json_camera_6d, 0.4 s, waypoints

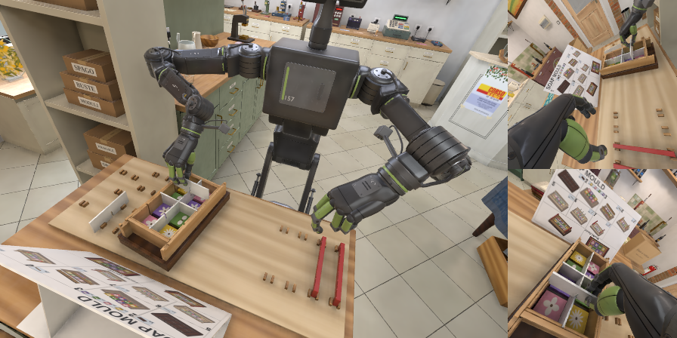R -213 33 749, -9 80 59, -48 49 -73, 0, tips 15 41 125, 24 55 126, 6 56 125, -10 43 56, -22 42 51. L 171 114 511, -10 76 64, 98 -3 19, 60, tips 15 -9 125, 24 -84 125, 6 -84 126, -10 -40 66, -21 -39 59. Base. Camera 647, 10 -76 -64
{"right": {"position": [-0.213, 0.033, 0.749], "rotation": [0.874, 0.348, -0.339, -0.478, 0.486, -0.732], "gripper": 0.000, "thumb": [0.015, 0.041, 0.125], "index": [0.024, 0.055, 0.126], "middle": [0.006, 0.056, 0.125], "ring": [-0.010, 0.043, 0.056], "little": [-0.022, 0.042, 0.051]}, "left": {"position": [0.171, 0.114, 0.511], "rotation": [-0.170, -0.644, 0.746, 0.980, -0.034, 0.194], "gripper": 0.060, "thumb": [0.015, -0.009, 0.125], "index": [0.024, -0.084, 0.125], "middle": [0.006, -0.084, 0.126], "ring": [-0.010, -0.040, 0.066], "little": [-0.021, -0.039, 0.059]}, "base": [0.000, 0.000, 0.000]}

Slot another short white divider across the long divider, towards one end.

{"right": {"position": [-0.215, 0.045, 0.758], "rotation": [0.874, 0.348, -0.339, -0.478, 0.486, -0.732], "gripper": 0.000, "thumb": [0.016, 0.054, 0.120], "index": [0.022, 0.048, 0.123], "middle": [0.006, 0.050, 0.122], "ring": [-0.010, 0.043, 0.056], "little": [-0.021, 0.042, 0.051]}, "left": {"position": [0.171, 0.114, 0.511], "rotation": [-0.170, -0.643, 0.746, 0.980, -0.035, 0.194], "gripper": 0.061, "thumb": [0.015, -0.008, 0.125], "index": [0.023, -0.084, 0.125], "middle": [0.006, -0.085, 0.125], "ring": [-0.010, -0.040, 0.066], "little": [-0.021, -0.039, 0.059]}, "base": [0.000, 0.000, 0.000]}
